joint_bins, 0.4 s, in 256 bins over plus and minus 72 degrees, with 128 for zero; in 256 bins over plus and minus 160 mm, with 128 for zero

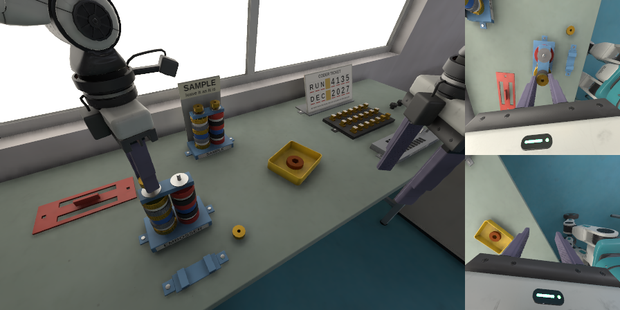R joints 140 65 -123 115 -67 94 -33, 377 -320 1052, 0 0 -100, -98 21 0, 69. L joints 147 18 -142 103 143 -63 172, 427 138 1037, 0 0 -100, -80 -60 0, 31. Torso joints 352. Base. Head -4 41. Camera 154 -6 1328, 75 -6 -66, -8 -100 0

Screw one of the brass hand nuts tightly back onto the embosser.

128 128 128 128 128 128 128 138 127 128 128 129 127 129 128 41 128 128 128 128 128 128
